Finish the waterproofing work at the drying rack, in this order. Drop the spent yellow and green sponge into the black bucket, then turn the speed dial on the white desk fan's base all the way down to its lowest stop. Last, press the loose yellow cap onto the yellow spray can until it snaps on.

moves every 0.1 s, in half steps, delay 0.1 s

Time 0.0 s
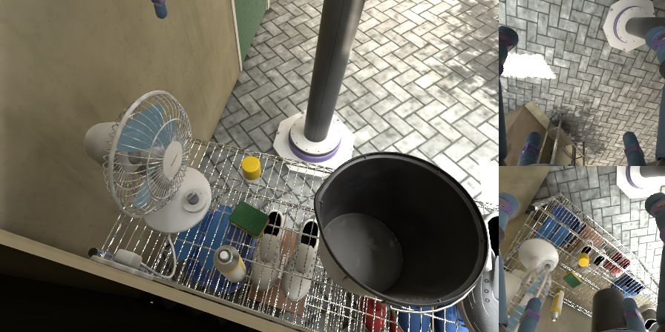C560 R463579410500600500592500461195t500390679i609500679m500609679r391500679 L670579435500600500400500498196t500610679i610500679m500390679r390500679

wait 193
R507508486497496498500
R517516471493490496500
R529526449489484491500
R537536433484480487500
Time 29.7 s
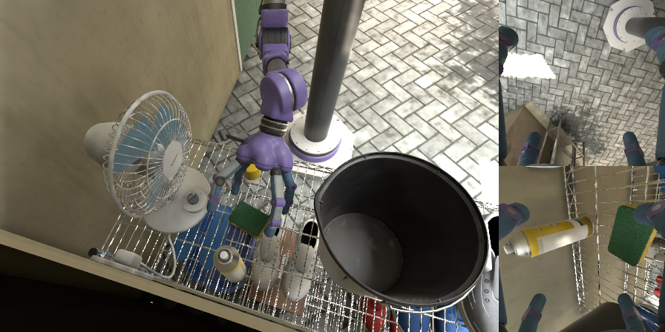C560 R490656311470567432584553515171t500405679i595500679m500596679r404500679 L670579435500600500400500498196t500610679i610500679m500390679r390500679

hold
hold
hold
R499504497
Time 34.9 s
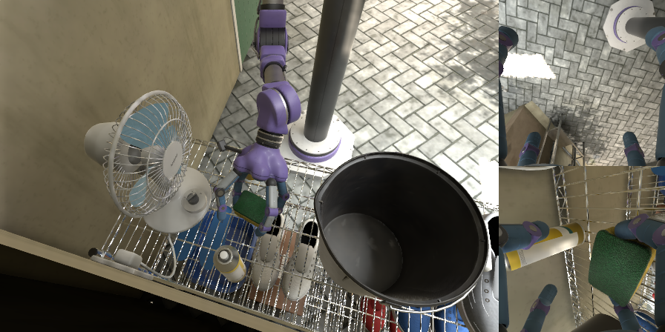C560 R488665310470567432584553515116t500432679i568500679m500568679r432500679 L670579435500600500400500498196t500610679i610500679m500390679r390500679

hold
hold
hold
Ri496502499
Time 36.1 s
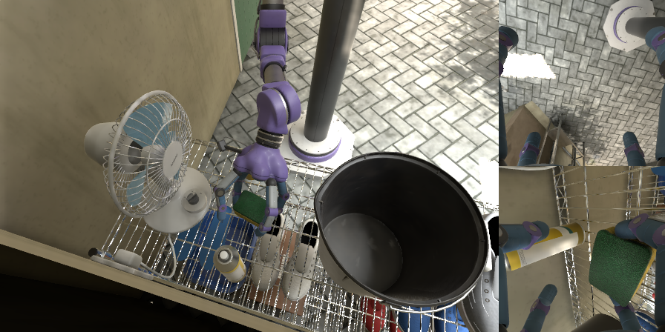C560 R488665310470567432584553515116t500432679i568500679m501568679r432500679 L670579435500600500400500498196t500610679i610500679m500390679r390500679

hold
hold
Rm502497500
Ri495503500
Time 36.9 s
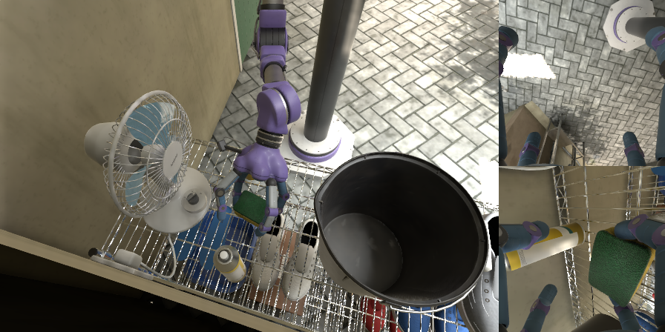C560 R488665310470567432584553515117t500432679i568500679m500568679r432500679 L670579435500600500400500498196t500610679i610500679m500390679r390500679

hold
Ri497503500
hold
Rm503496500
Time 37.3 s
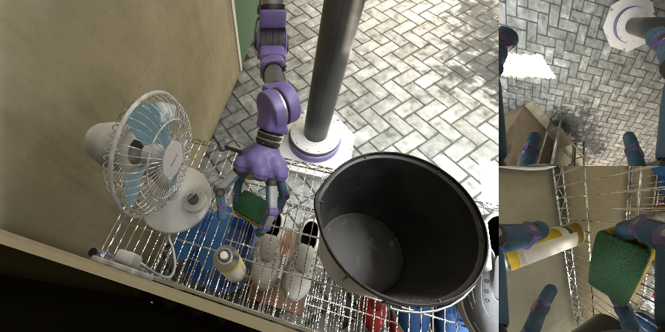C560 R488665310470567432584553515117t500432679i568500679m499568679r432500679 L670579435500600500400500498196t500610679i610500679m500390679r390500679

hold
hold
Ri496503499
hold
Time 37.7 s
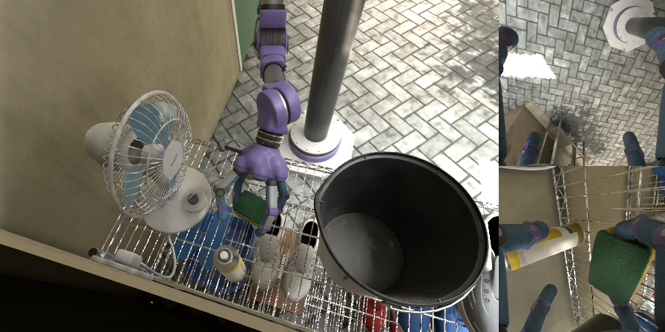C560 R488665310470567432584553515117t500432679i568500679m500569679r432500679 L670579435500600500400500498196t500610679i610500679m500390679r390500679

R503492502
R508478503
R516456501m503495499
R523434498500498500500
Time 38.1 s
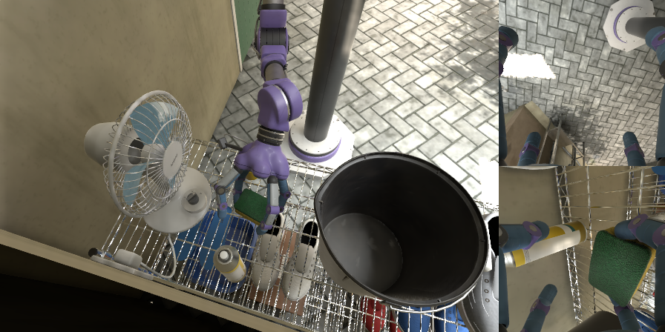C560 R489661310470567432584553515117t500432679i568500679m500568679r432500679 L670579435500600500400500498196t500610679i610500679m500390679r390500679

R530412491
R532398485499496502500i497503500
R529392481499496502500
R527390484499496502500
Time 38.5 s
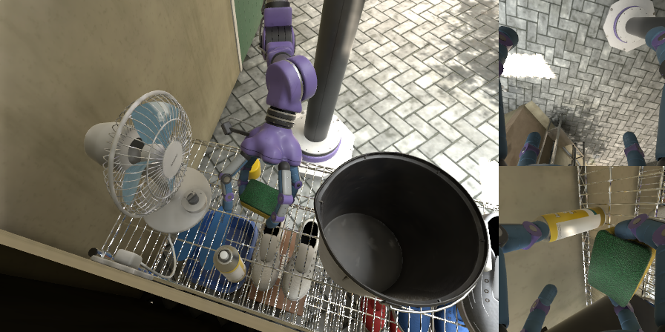C560 R495643308471566431583553516116t500432679i568500679m500567678r432500679 L670579435500600500400500498196t500610679i610500679m500390679r390500679

R525388488499496502500m503497500
R522388493501496503500
R523388498501494506500
R528390502501492506500m503497500
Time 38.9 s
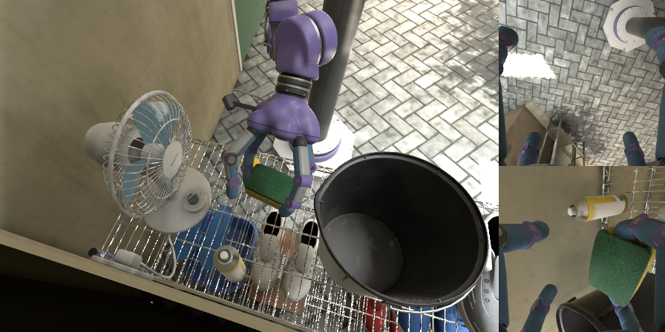C560 R500619306472566430581555519116t500432679i568500679m500568679r432500679 L670579435500600500400500498196t500610679i610500679m500390679r390500679

R544400495501490506500
R563414484502492504500
R581432475504496501500
R593448468504498498500
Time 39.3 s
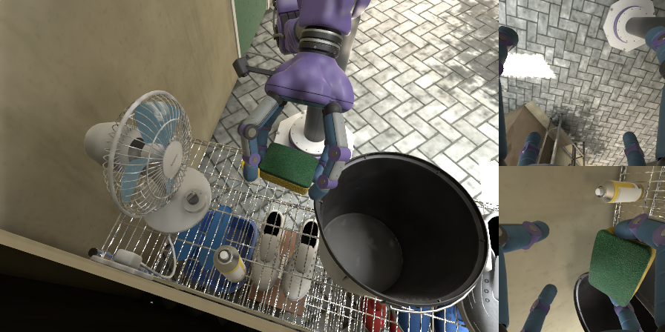C560 R513598303474566430578557525116t500432679i568500679m500568679r432500679 L670579435500600500400500498196t500610679i610500679m500390679r390500679

R601468466502496497500
R606490467503496495500
R603516467507494493500
R594542466508494491500
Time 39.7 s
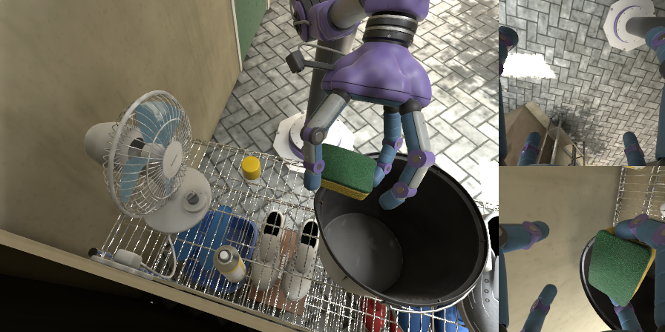C560 R532594297477569431579554528116t500432679i568500679m500568679r432500679 L670579435500600500400500498196t500610679i610500679m500390679r390500679

R585560465509492489500
R586562461511492491500
R579562464512492493500
R566564472511492495500
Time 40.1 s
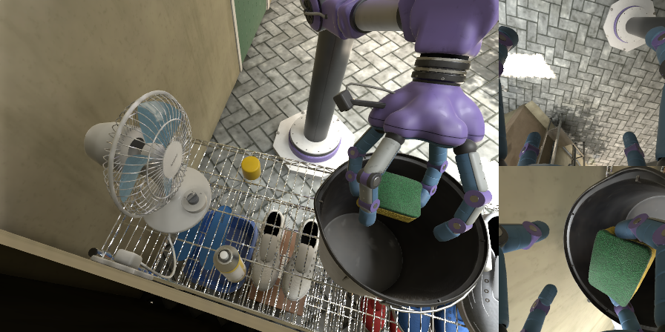C560 R551606289485576436581547536116t500432679i568500679m500568679r432500679 L670579435500600500400500498196t500610679i610500679m500390679r390500679

R545562482507492497500t500488500i509503499m503510500r488500500
R521552490504496498500t500476500i524503499m502525500r476500500
R507534497t500479500i526502499m502527499
R500516500i521500499m500520499
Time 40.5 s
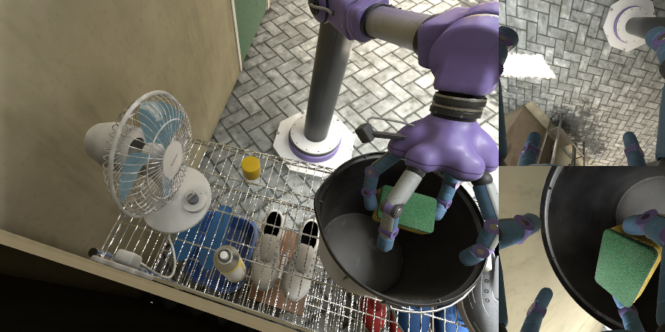C560 R560618286488579440580544541150t500415679i584502679m502585680r416500679 L670579435500600500400500498196t500610679i610500679m500390679r390500679

Ri505498500m498504500
Ri498498501m498497500
Ri495498501m498495500
hold
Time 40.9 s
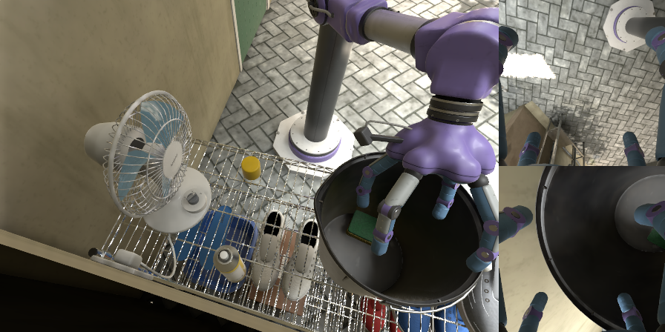C560 R560619286488579439580543541165t500409679i593500679m500593679r409500679 L670579435500600500400500498196t500610679i610500679m500390679r390500679

hold
Ri499500500m500499500
hold
hold
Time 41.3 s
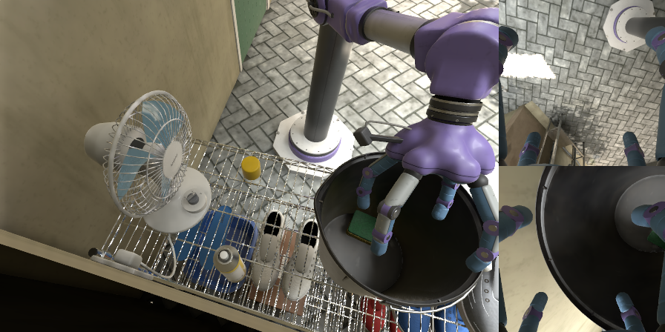C560 R560619286488579439580543541164t500408679i592500679m500592679r409500679 L670579435500600500400500498196t500610679i610500679m500390679r390500679

hold
hold
hold
hold
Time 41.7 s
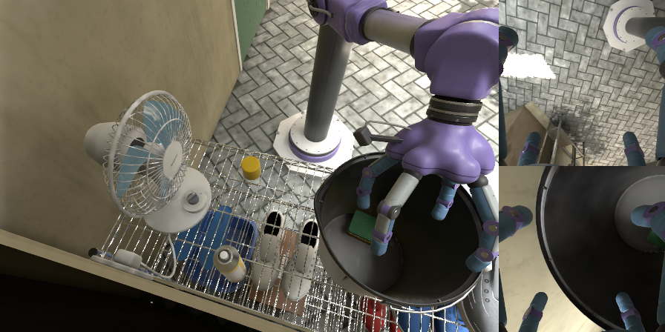C560 R560619286488579440580543541163t500408679i592500679m500592679r409500679 L670579435500600500400500498196t500610679i610500679m500390679r390500679

hold
hold
hold
hold
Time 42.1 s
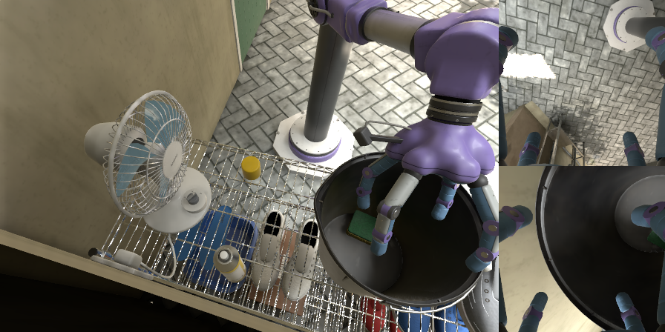C560 R560619286488579440580543541163t500408679i592500679m500592679r409500679 L670579435500600500400500498196t500610679i610500679m500390679r390500679

hold
hold
hold
hold
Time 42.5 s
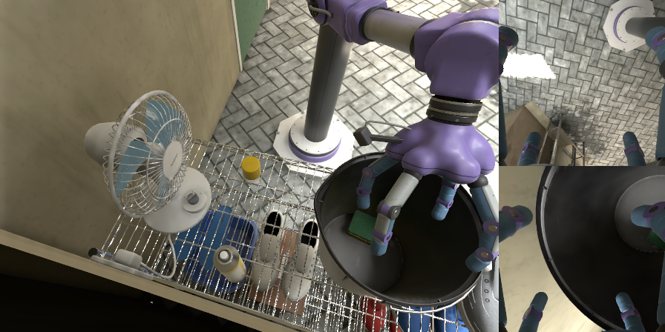C560 R560619286488579440580543541163t500408679i592500679m500592679r409500679 L670579435500600500400500498196t500610679i610500679m500390679r390500679

hold
hold
Rt500502501i499500500m500499501r501500501
Rt500526507i495501504m500495504r505501504
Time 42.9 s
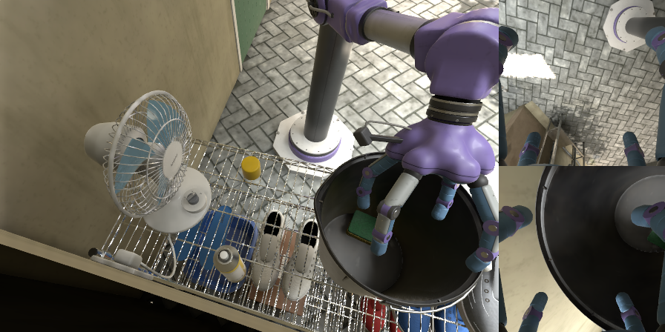C560 R560619286488579440580543541163t500409679i591500679m500591679r409500679 L670579435500600500400500498196t500610679i610500679m500390679r390500679

Rt500557508i468503510m500469511r532502510
Rt500582498i450504510m500450511r550503510
Rt500591475i452504506m499454507r548503506
Ri470503502m499466501r530502502
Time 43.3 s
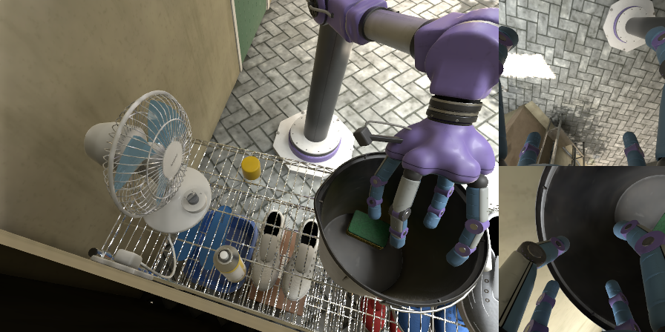C560 R560619286488579440580543541061t500479685i558503690m500559691r442502690 L670579435500600500400500498196t500610679i610500679m500390679r390500679

Rt500532481r513501500
Rt500508494i489500498m500495499r509500499
Rt500499501i489499493m500488493r511499493
Rt500493505i489497476m501492479r511498477
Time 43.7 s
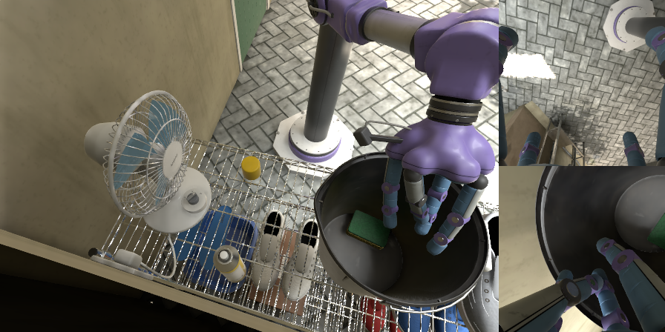C560 R560619286488579439580543541000t500525663i531505688m499534689r468504689 L670579435500600500400500498196t500610679i610500679m500390679r390500679

Rt500480513i495496456m501496456r502497455
Rt500482512i507496455m501505452r492497451
Rt500483511i513498468m501502459r488498467
Rt500489507
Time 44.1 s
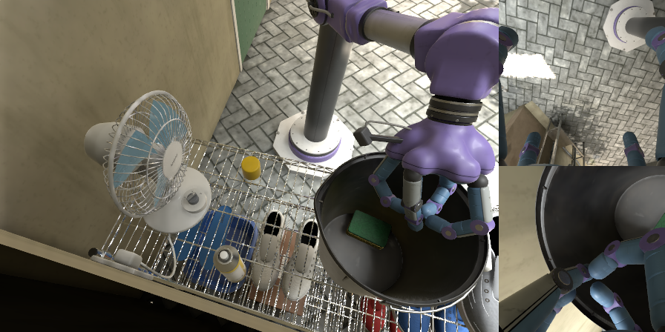C560 R560619286488579440580543541002t500508674i526501642m500530644r472500640 L670579435500600500400500498196t500610679i610500679m500390679r390500679

Ri506500494m500503493r496500496
hold
hold
hold
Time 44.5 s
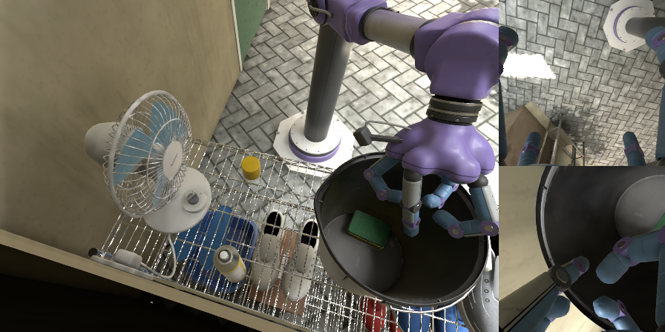C560 R560619286488579440580543541014t500500679i534500632m500534632r466500632 L670579435500600500400500498196t500610679i610500679m500390679r390500679

hold
hold
hold
hold
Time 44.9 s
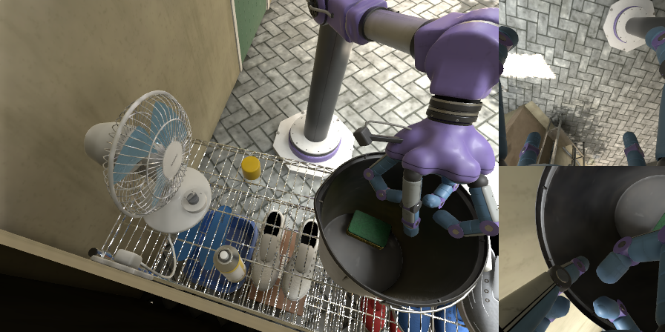C560 R560619286488579440580543541014t500500679i535500632m500534632r466500632 L670579435500600500400500498196t500610679i610500679m500390679r390500679

R497486498
R491470499
R468456501499506502500
R443454503499512502500
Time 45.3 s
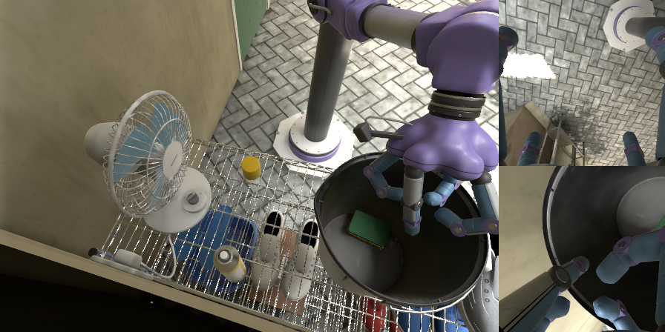C560 R558615286488579439580544541014t500500679i535500632m500534632r466500632 L670579435500600500400500498196t500610679i610500679m500390679r390500679

R416466504501518503500
R400482506499522504500
R392492510497526505500
R392496515497526505500
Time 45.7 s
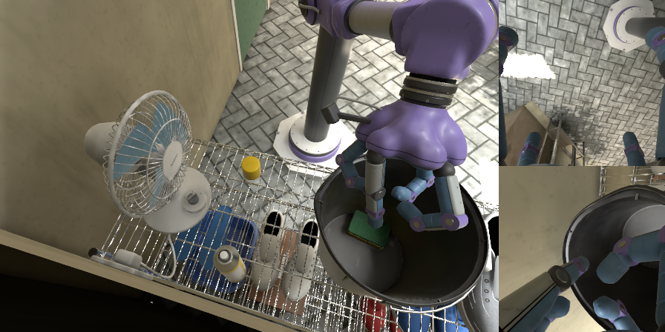C560 R537609288476577441585546526014t500500679i535500632m500534632r466500632 L670579435500600500400500498196t500610679i610500679m500390679r390500679

R392494518497526505500
R393494520497526505500
R394494523497526505500
R394500526497526505500
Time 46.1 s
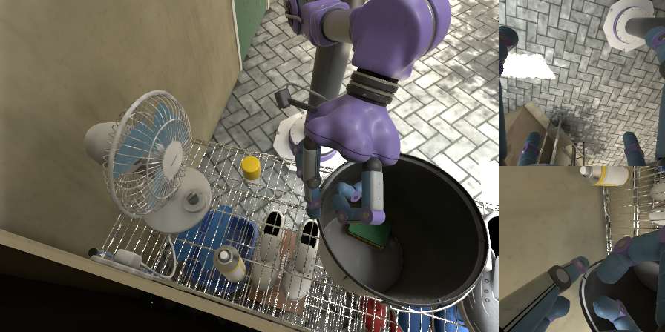C560 R514607292463575445587549509014t500500679i535500632m500534632r466500632 L670579435500600500400500498196t500610679i610500679m500390679r390500679

R395508529496526507500
R401522530497526508500
R412542535497528508500
R424564539497530508500
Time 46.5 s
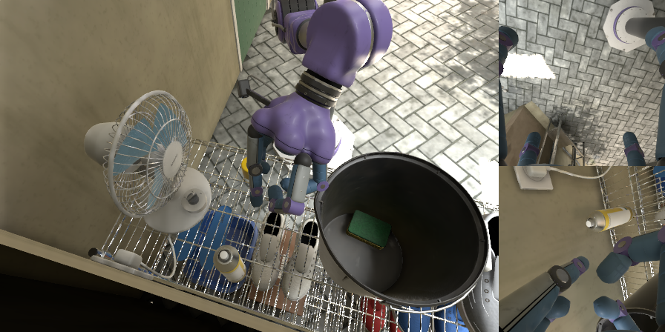C560 R494610298452572450585552494014t500500679i535500632m500534632r466500632 L670579435500600500400500498196t500610679i610500679m500390679r390500679

R440582537497530508500
R448588535496528509500
R454594537498524511500
R457594539499522509500
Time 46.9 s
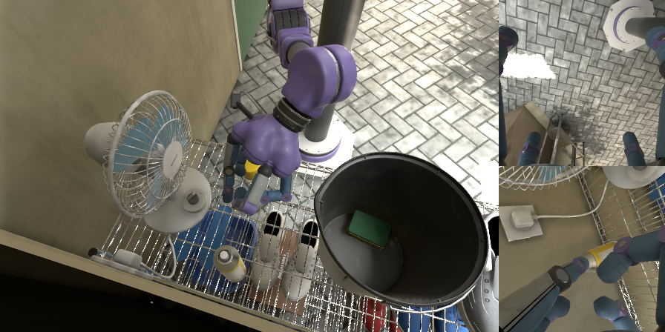C560 R480630307437567461578557474014t500500679i535500632m500534632r466500632 L670579435500600500400500498196t500610679i610500679m500390679r390500679

R459596540499522509500
R459596540499520509500
R461596541497520508500
R459592540497518508500
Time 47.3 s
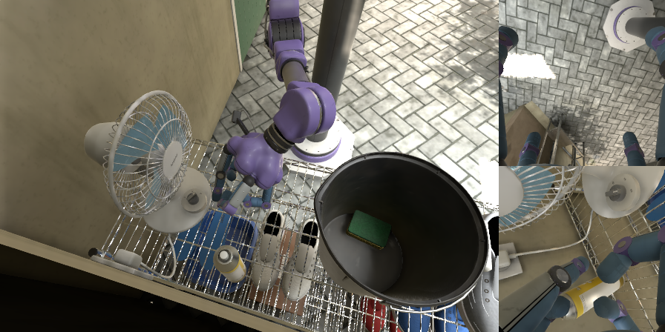C560 R471650316428563470569561462014t500500679i535500632m500534632r466500632 L670579435500600500400500498196t500610679i610500679m500390679r390500679

R457584536497514508500
R457572529498510506500
R463552519499506502500
R473532511500504500500
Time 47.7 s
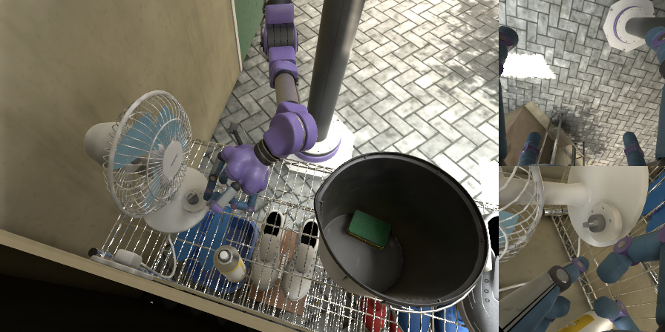C560 R463664322423559475564563456014t500500679i535500632m500534632r466500632 L670579435500600500400500498196t500610679i610500679m500390679r390500679

R485512504
hold
R500500500
hold
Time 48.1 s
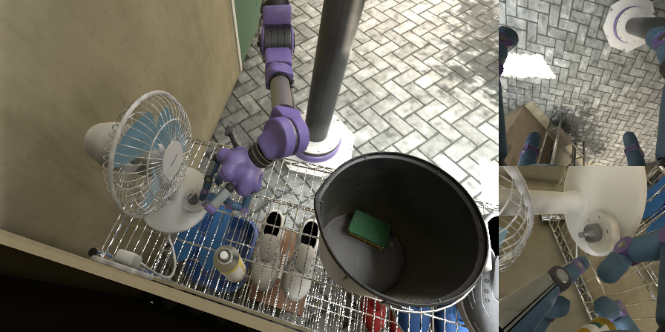C560 R460666323423559475563563455014t500500679i535500632m500534632r466500632 L670579435500600500400500498196t500610679i610500679m500390679r390500679

hold
hold
hold
hold
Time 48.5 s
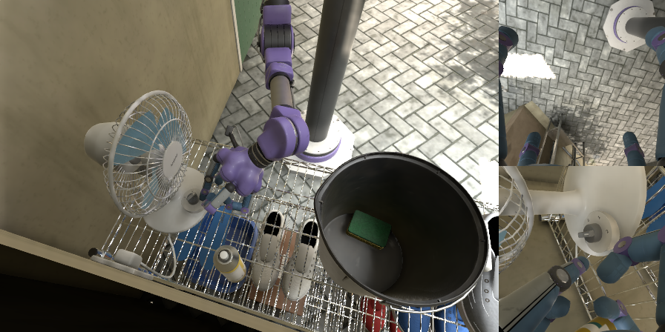C560 R460667323423559475563563455014t500500679i535500632m500534632r466500632 L670579435500600500400500498196t500610679i610500679m500390679r390500679

hold
hold
hold
hold
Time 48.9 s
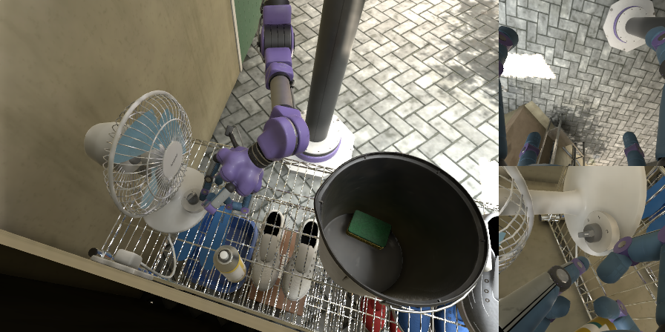C560 R460667323423559475563563455014t500500679i535500632m500534632r466500632 L670579435500600500400500498196t500610679i610500679m500390679r390500679

hold
hold
hold
hold
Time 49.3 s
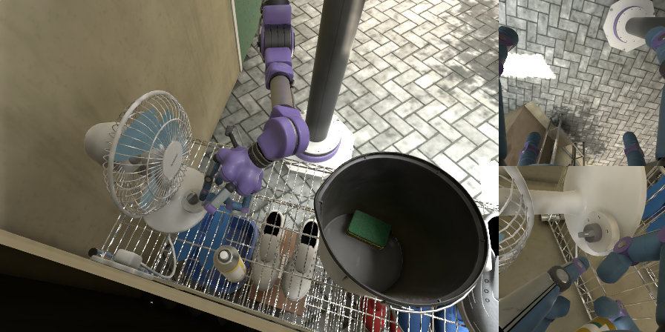C560 R460667323423559475563563455014t500500679i535500632m500534632r466500632 L670579435500600500400500498196t500610679i610500679m500390679r390500679

hold
hold
hold
hold
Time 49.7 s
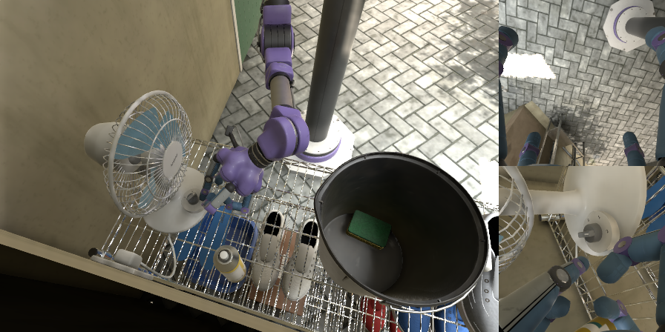C560 R460667323423559475563563455014t500500679i535500632m500534632r466500632 L670579435500600500400500498196t500610679i610500679m500390679r390500679

hold
hold
hold
hold
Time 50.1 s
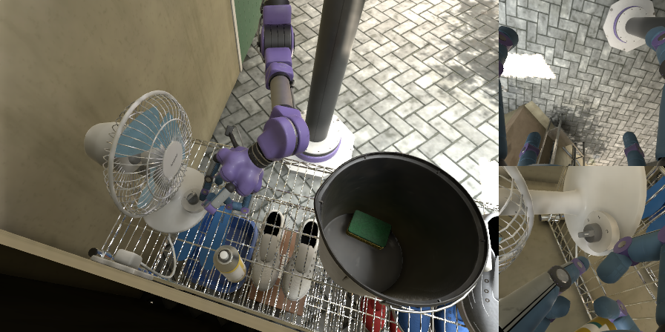C560 R460667323423559475563563455014t500500679i535500632m500534632r466500632 L670579435500600500400500498196t500610679i610500679m500390679r390500679

hold
hold
hold
hold
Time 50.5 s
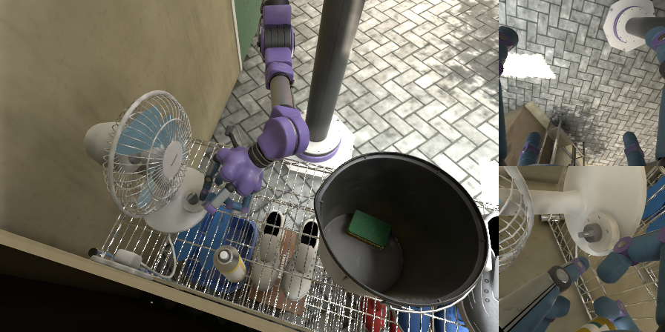C560 R460667323423559475563563455014t500500679i535500632m500534632r466500632 L670579435500600500400500498196t500610679i610500679m500390679r390500679

hold
hold
hold
hold
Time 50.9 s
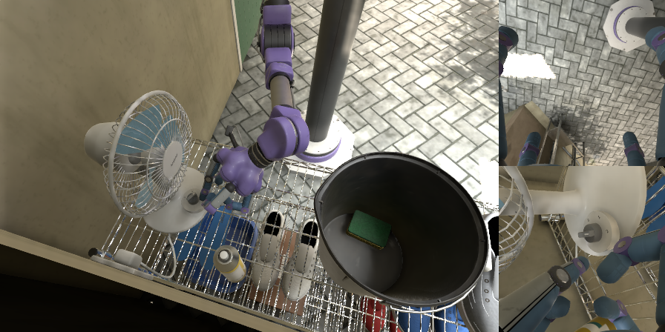C560 R460667323423559475563563455014t500500679i535500632m500534632r466500632 L670579435500600500400500498196t500610679i610500679m500390679r390500679

hold
hold
R479514503
R461526505
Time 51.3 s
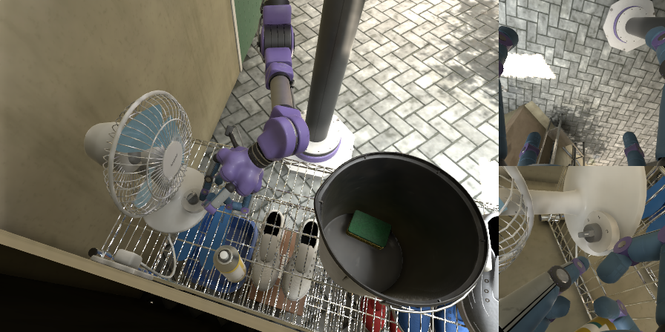C560 R460667323423559475563563455014t500500679i535500632m500534632r466500632 L670579435500600500400500498196t500610679i610500679m500390679r390500679

R467530507
R491524506
R502516508499500502500
R499510512
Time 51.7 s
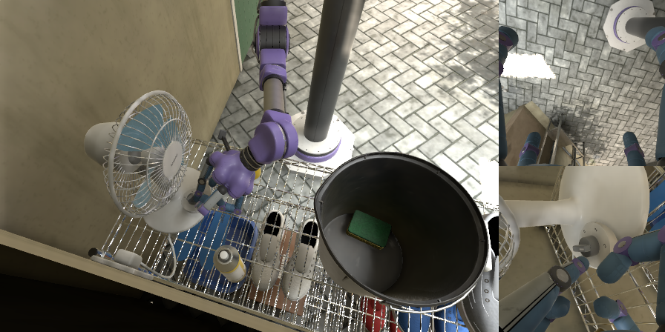C560 R455672325423559475563563455014t500500679i535500632m500534632r466500632 L670579435500600500400500498196t500610679i610500679m500390679r390500679

R498506513499500502500
R498500513498502503500
R496500514498502503500t500499500
R495502516497504505500
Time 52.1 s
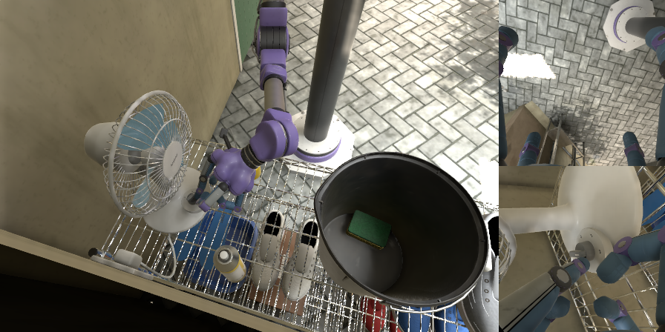C560 R454673327422557475561563453012t500502678i535500632m500534632r466500632 L670579435500600500400500498196t500610679i610500679m500390679r390500679

R495502516t500498501
R497502515498502503500t500497501
R496502514498502503500
R493500510496502502500
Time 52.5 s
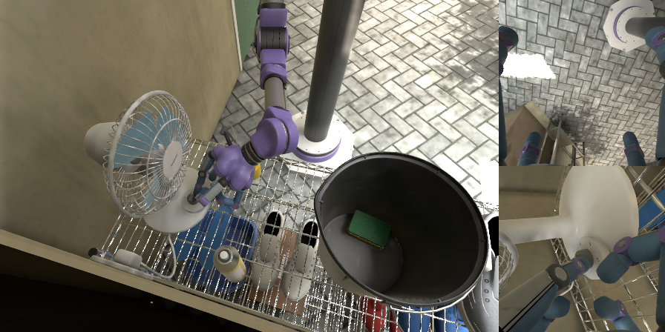C560 R453673331420555475559564451014t500501678i535500632m500534632r466500632 L670579435500600500400500498196t500610679i610500679m500390679r390500679

R491500503496502502500
R487500501498502503500t500499501
R487500498498502503500
R487500498498502503500
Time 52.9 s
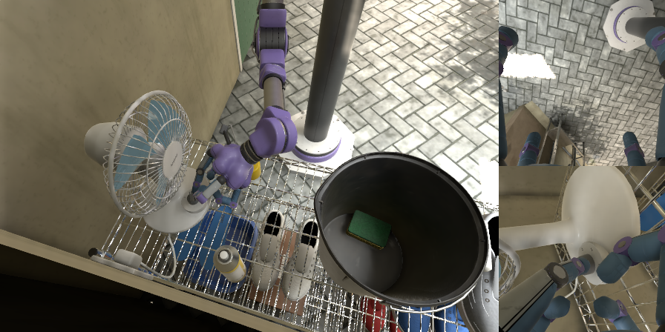C560 R452673331419553475557564449011t500503677i535500632m500534632r466500632 L670579435500600500400500498196t500610679i610500679m500390679r390500679

R485502497498502503500t500495503
R483502496498502503500t500493504
R484502495498502503500t500492505
R488502497498502503500t500494503
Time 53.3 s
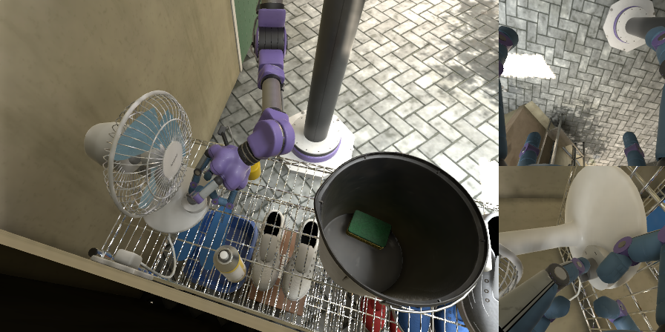C560 R449673331417551476555564447014t500500679i535500632m500534632r466500632 L670579435500600500400500498196t500610679i610500679m500390679r390500679

R492500497496502502500t500499500
R492500494496502502500t500501499
R493500493t500502499
R494500494498500503500
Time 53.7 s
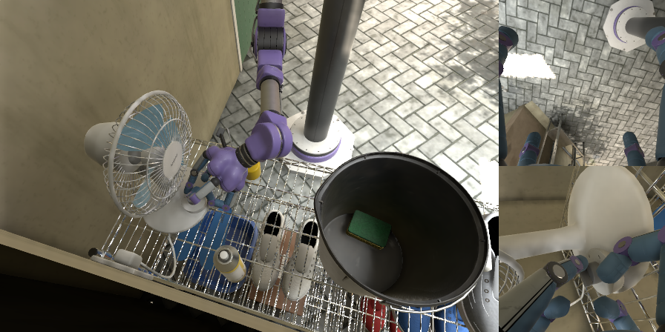C560 R447673331416549476553564445016t500499679i535500632m500534632r466500632 L670579435500600500400500498196t500610679i610500679m500390679r390500679

R496500492t500501500
R496500495
R502498501
R505496511
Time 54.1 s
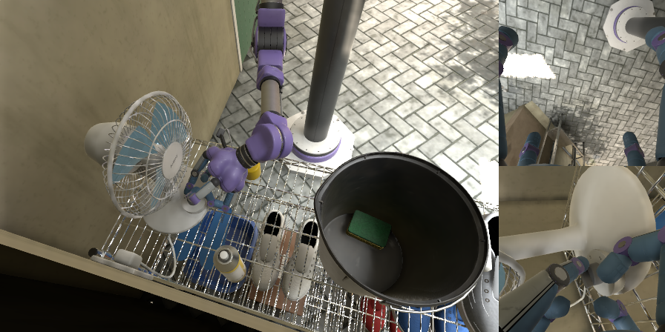C560 R447673331415547476552565444014t500500679i535500632m500534632r466500632 L670579435500600500400500498196t500610679i610500679m500390679r390500679

R507494514
R512492518
R529488514502498497500
R551484514503494495500
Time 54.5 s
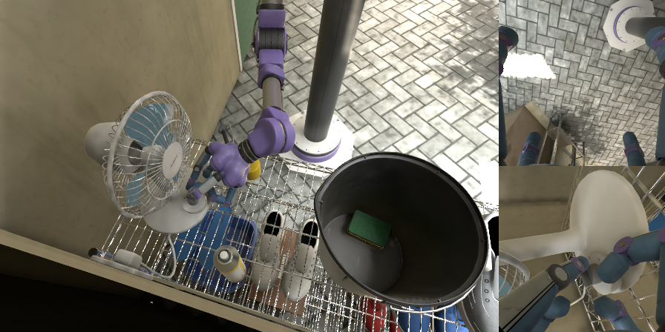C560 R451671334416548475553564445015t500500679i535500632m500534632r466500632 L670579435500600500400500498196t500610679i610500679m500390679r390500679

R572476519507488493500
R586470523509482489500
R589464525509478487500
R587462528509476487500
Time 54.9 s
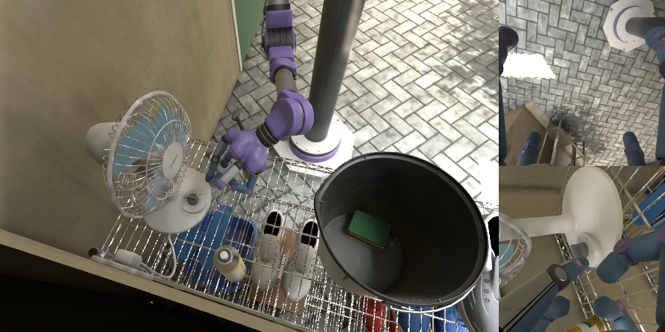C560 R468665338424556468564563456015t500500679i535500632m500534632r466500632 L670579435500600500400500498196t500610679i610500679m500390679r390500679

R581464527509478487500
R570468525509482489500
R551476517507486493500
R533484512503490495500
